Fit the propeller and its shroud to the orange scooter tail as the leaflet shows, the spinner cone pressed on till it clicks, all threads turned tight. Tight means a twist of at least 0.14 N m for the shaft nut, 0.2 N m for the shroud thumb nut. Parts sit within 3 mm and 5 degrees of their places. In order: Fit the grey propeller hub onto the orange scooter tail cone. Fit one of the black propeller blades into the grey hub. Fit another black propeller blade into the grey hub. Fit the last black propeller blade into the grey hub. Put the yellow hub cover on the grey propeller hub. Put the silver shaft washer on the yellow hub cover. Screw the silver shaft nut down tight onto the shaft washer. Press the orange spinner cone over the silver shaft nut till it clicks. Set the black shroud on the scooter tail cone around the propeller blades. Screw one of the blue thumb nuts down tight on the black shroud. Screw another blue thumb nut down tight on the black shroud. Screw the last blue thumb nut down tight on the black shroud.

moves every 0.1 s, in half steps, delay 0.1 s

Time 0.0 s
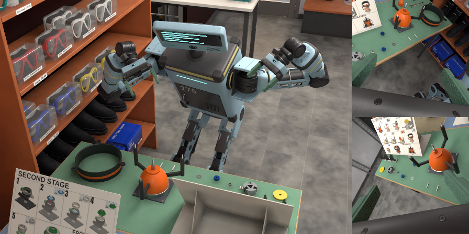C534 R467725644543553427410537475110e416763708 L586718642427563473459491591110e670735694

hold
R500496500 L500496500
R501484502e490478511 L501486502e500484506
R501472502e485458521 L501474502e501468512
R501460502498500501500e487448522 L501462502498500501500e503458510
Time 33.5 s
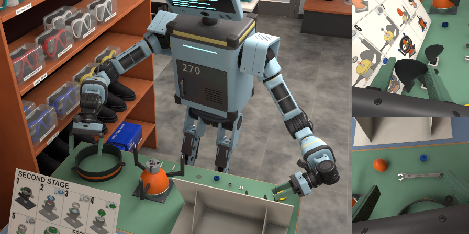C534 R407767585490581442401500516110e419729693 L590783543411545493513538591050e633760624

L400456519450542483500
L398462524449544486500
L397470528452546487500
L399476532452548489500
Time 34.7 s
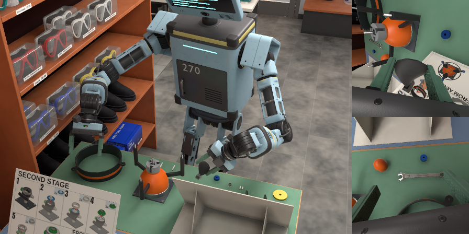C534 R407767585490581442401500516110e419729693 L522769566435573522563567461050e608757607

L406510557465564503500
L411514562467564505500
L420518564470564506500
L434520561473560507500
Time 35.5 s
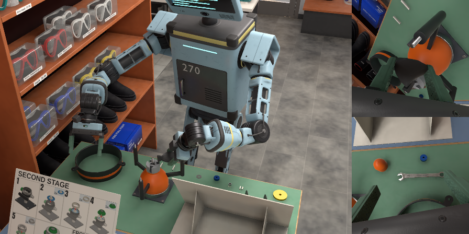C534 R407767585490581442401500516110e419729693 L493775588456582536504542409050e582753603

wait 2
L500502500
L499506498500498500500
L497510499
L498510501502498499500
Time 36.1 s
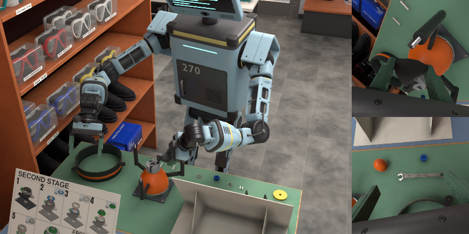C534 R407767585490581442401500516110e419729693 L492776588456582536503542409050e582753603

L498508501
L499508498
L500508500
L500508500
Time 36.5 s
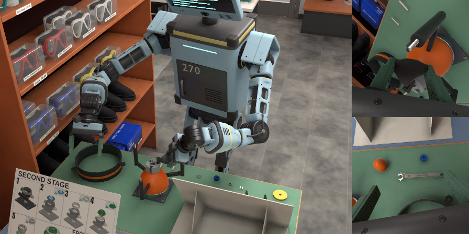C534 R407767585490581442401500516110e419730693 L492778588456582536504542410050e581754604

L500510500
L500512500
L500512500
L500510500
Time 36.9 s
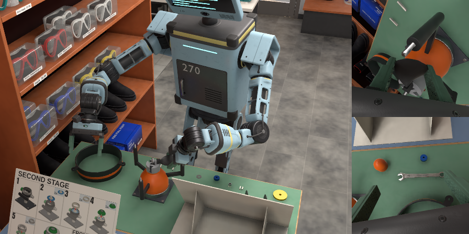C534 R407767585490581442401500516110e419730693 L492780588455582536504542410050e582755604

L500510500
L500512500
L500512500
L497510499
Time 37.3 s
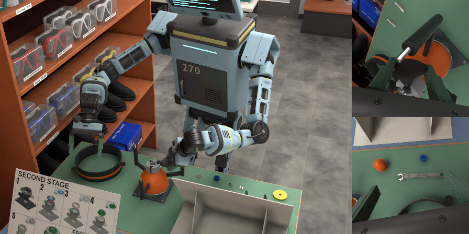C534 R407767585490581442401500516110e419729693 L492783588456582536504542410050e582755605

L497510499
L500506500
hold
hold
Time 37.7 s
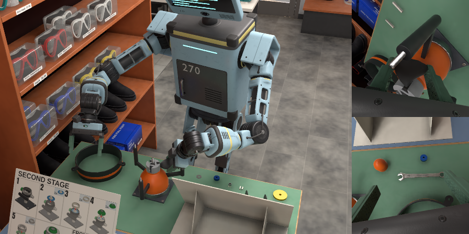C534 R407767585490581442401500516110e419729693 L492785588455582536504542410050e582756606

hold
L500500500500500500514
hold
hold
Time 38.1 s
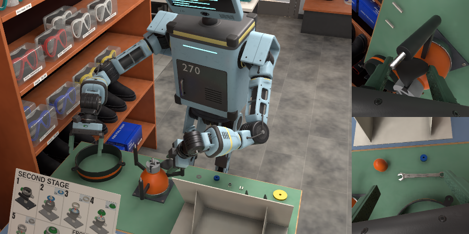C534 R407767585490581442401500516110e419730693 L492785588455582536504542410064e582756606

hold
L503490497
L507474495
L512454493500498500500
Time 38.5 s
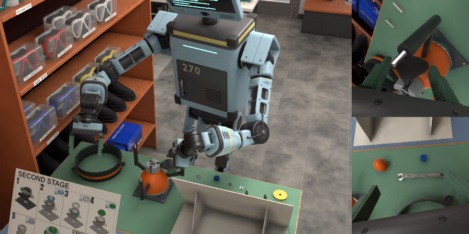C534 R407767585490581442401500516110e419730693 L492783588455582536504542410064e582756605

L520440490503494501500
L540442482508480499512
L571456474516462498500
L593474469523450497500
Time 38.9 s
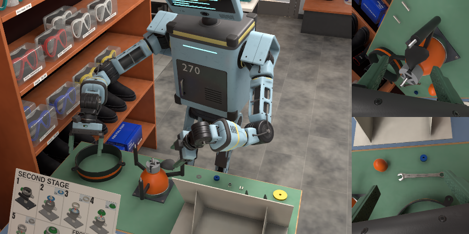C534 R407767585490581442401500516110e419729693 L499771584451580534514546412076e586753603

L602486465528444500500e590524526
L604496463532442500500
L602504463537440500500
L602508465540438503500
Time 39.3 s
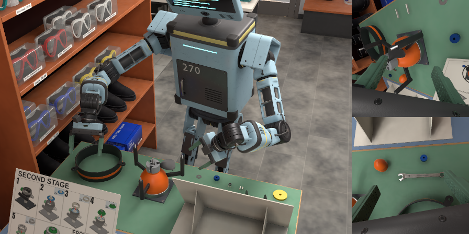C534 R407767585490581442401500516110e419729693 L522768577438574527548563439076e606758608

L602510463543436506500
L602514463550436506500
L600518464555436508500
L599524462558436511500e543518558
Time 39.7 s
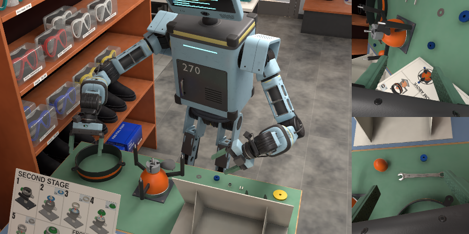C534 R407767585490581442401500516110e419729693 L545771569424563517563577493076e624761619

L599528462560438515500
L597534463563442518500
L595538464568444520500
L592544465570448524500
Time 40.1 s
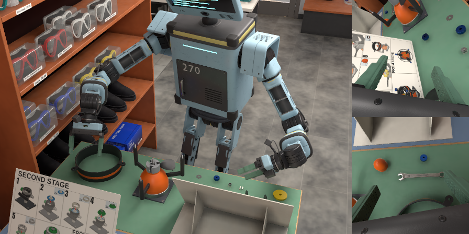C534 R407767585490581442401500516110e419729693 L567777561412548504542571556076e632765631

L590548466568452524500
L584552468566458525500
L577556471562464525500
L559548476547474520500
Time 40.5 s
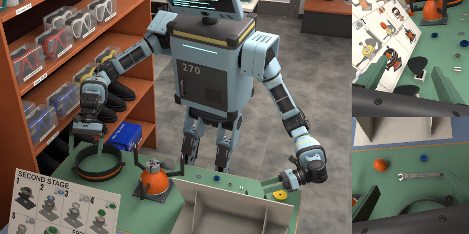C534 R407767585490581442401500516110e419729693 L587788554405531492503535594076e634766635

L539534484531484513500
L520520492517490506500
L507508497507496501500
hold
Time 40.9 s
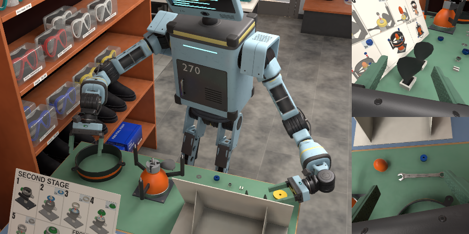C534 R407767585490581442401500516110e419729693 L594795551404524487490514599076e633765632

L499500498
hold
hold
L491510499
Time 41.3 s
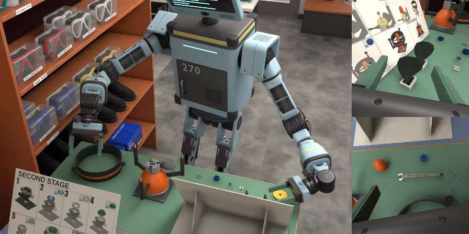C534 R407767585490581442401500516110e419729693 L594795551404524487490514599076e633765632

L481520497
L473524496502502499500
L468522496
L471516497
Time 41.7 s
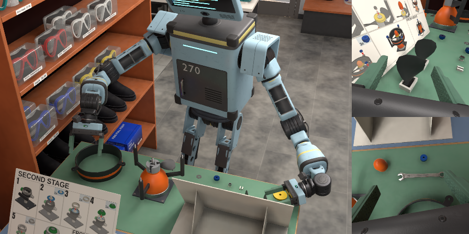C534 R407767585490581442401500516110e419729693 L590799550404525488491513599076e630765630

L478510498
L488504498
L496502500
hold
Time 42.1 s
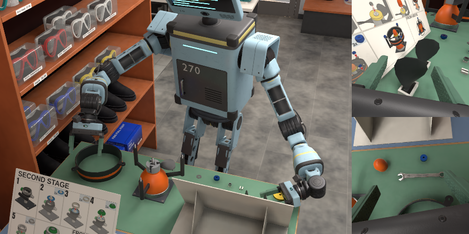C534 R407767585490581442401500516110e419729693 L586801550404525488491513599076e628766629

L500500500
L500500500500500500460
L500500500500500500460
L500500500500500500460
L500500500500500500460
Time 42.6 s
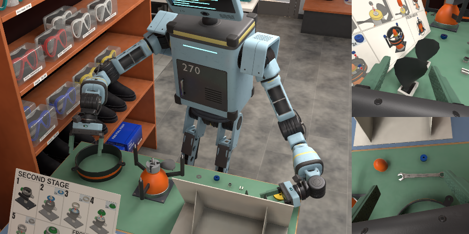C534 R407767585490581442401500516110e419729693 L586801550404525488491513599060e628766630

L500500500500500500490
L500500500500500500490
L500500500500500500490
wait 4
L500482500
L501464502
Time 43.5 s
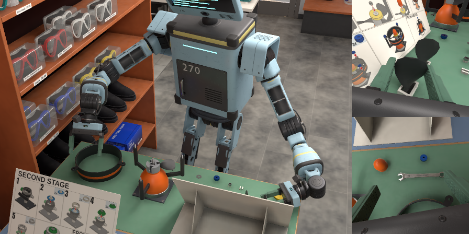C534 R407767585490581442401500516110e419729693 L586801550404525488491513599050e628766630

L501452513497500497500
L498446527493498492500
L489438541487498488500
L478432552483500485500
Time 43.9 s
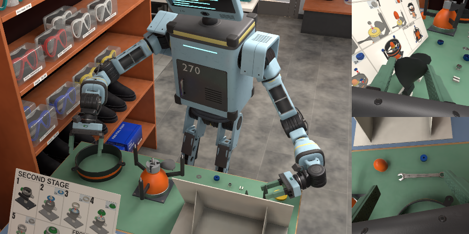C534 R407767585490581442401500516110e419729693 L585790553405529486491518598050e632767636

L463432558479500480500
L445436563478498477500
L428446563478500477500e508506546
L419454561478502477500e499508530
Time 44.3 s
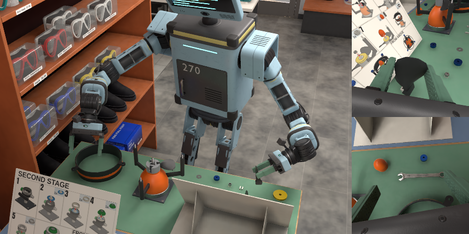C534 R407767585490581442401500516110e419729693 L576775566411541479494534594050e638768650

L413460557478502477500e496506512
R500500500 L408466556477502475500e492504497
L406472551479504474500e481508480
L404478550481504475500
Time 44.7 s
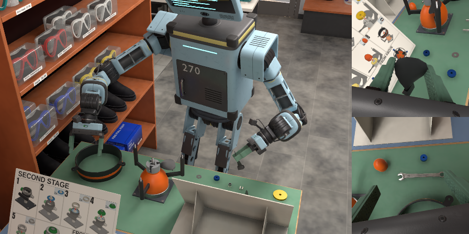C534 R407767585490581442401500516110e419730693 L556767579420553472503550586050e637769654

L402484546481504475500
L401488544481504473500
L400490540483504473500
L397492539484506472500
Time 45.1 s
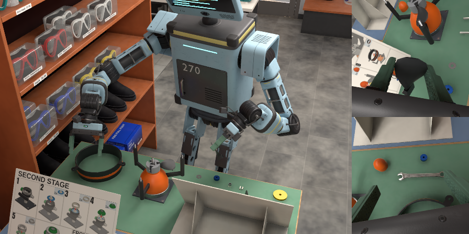C534 R407767585490581442401500516110e419729693 L534763589431564466517560578050e627772643

L396496535484506472500
L395500534484508472500
L394502532486508471500
L393506530486508471500
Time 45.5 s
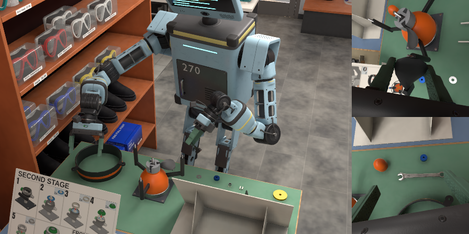C534 R407767585490581442401500516110e419729693 L510763596444573461535563569050e601774630

L394510525487510468500
L392512522487510468500
L392516515489512468500e387456483
L393524508488512466500e393448485
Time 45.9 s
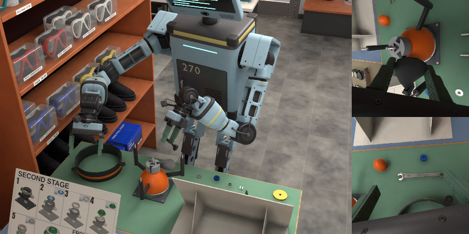C534 R407767585490581442401500516110e419729693 L486765601460581456554559560050e573769624

L405532493491512467500
L416538480494514468500
L440536474496512474500
L464528476497508482500
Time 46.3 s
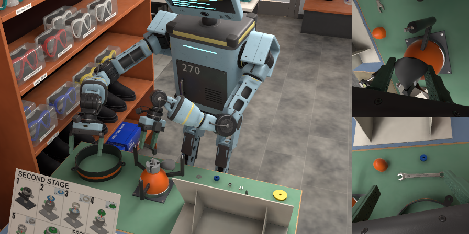C534 R407767585490581442401500516110e419730693 L467772599478586453573546550050e551757622

L485518484499504492500
L495508493
hold
hold
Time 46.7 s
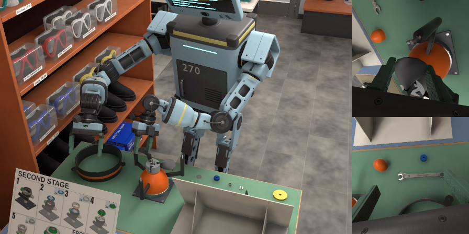C534 R407767585490581442401500516110e419730693 L463775596482586453577542547050e546753622

hold
L502504499
L503508497
L503510497
L501510497
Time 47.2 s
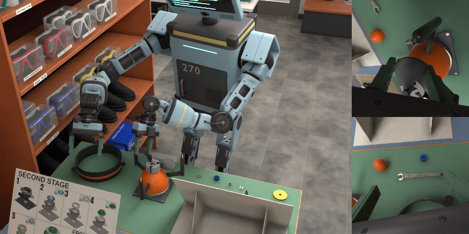C534 R407767585490581442401500516110e419730693 L464776596482586453577542547050e547753622

L500510500500502500500
L500508500
L500508500
L500510500
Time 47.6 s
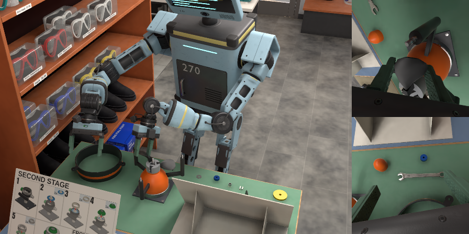C534 R407767585490581442401500516110e419730693 L464778596481586453578542547050e547754622

L500512500
L500510500
L500510500
L500512500
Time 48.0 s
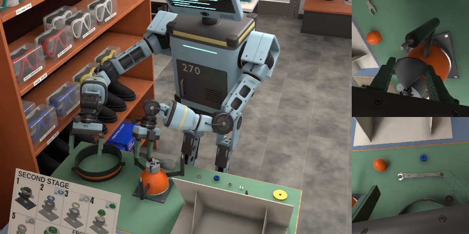C534 R407767585490581442401500516110e419730693 L464781596481586453578542547050e548755623

L500512500
L500512500
L500512500
L500510500
